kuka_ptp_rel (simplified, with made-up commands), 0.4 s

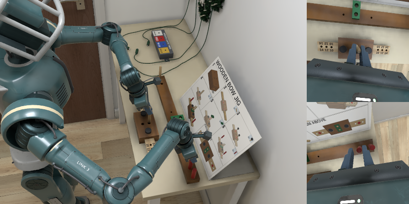R joints 65 45 -70 92 -121 77 44, 568 -243 111, 35 0 -94, 0 -100 0, 25. L joints 74 18 -85 106 -125 90 78, 451 -2 130, 36 -5 -93, -14 -99 0, 11. Torso joints 501. Base. Camera 245 -873 1185, 16 65 -75, 98 -21 3

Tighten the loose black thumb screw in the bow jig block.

R: PTP_REL {A1 -3.45, A2 -1.06, A3 -1.44, A4 -2.34, A5 -2.83, A6 -4.13, A7 0.23}
L: PTP_REL {A1 -0.95, A2 -0.21, A3 -0.80, A4 -0.82, A5 -0.92, A6 -0.66, A7 0.23}
L: GRIP(0.3)
